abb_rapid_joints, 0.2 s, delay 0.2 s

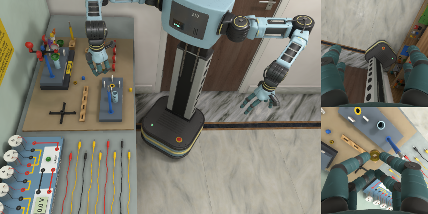R joints 104 37 -97 79 -81 94 147, 550 -203 271, 2 -2 -100, 26 97 -1, 14, tips 19 -15 131, 19 16 131, -19 6 131, -19 -6 130. L joints 74 124 -79 131 -85 82 -33, 251 470 194, 0 0 -100, 77 -64 0, 112, tips 19 66 131, 19 -66 131, -19 -66 131, -19 66 131. Torso joints 774. Base. Camera 1180 408 1139, -56 -26 -79, -51 85 8
T_ROB_R: MoveAbsJ [104.0,37.5,-96.5,79.4,-80.9,93.7,146.5], vmax, fine, tool0;
T_ROB_R: g_MoveTo 14.3;
T_ROB_R: Set_thumb [18.7,-14.5,130.7];
T_ROB_R: Set_index [18.6,15.9,130.6];
T_ROB_R: Set_middle [-18.6,6.0,130.6];
T_ROB_R: Set_ring [-18.6,-6.2,130.4];
T_ROB_L: MoveAbsJ [74.4,124.0,-79.4,130.6,-84.8,82.4,-33.0], vmax, fine, tool0;
T_ROB_L: g_MoveTo 111.7;
T_ROB_L: Set_thumb [18.6,66.1,131.0];
T_ROB_L: Set_index [18.6,-66.1,131.0];
T_ROB_L: Set_middle [-18.6,-66.1,131.0];
T_ROB_L: Set_ring [-18.6,66.1,131.0];
Set_torso [774.0];
Set_base [0.0,0.0,0.0];

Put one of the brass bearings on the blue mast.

T_ROB_R: MoveAbsJ [104.0,21.6,-94.9,60.3,-80.2,95.7,139.0], vmax, fine, tool0;
T_ROB_R: g_MoveTo 0.0;
T_ROB_R: Set_thumb [18.7,-9.3,128.8];
T_ROB_R: Set_index [18.6,8.3,128.0];
T_ROB_R: Set_middle [-18.6,-0.8,127.6];
T_ROB_R: Set_ring [-18.6,0.9,127.4];
T_ROB_L: MoveAbsJ [74.4,124.1,-79.4,130.7,-84.8,82.4,-33.0], vmax, fine, tool0;
Set_base [0.1,0.0,0.0];
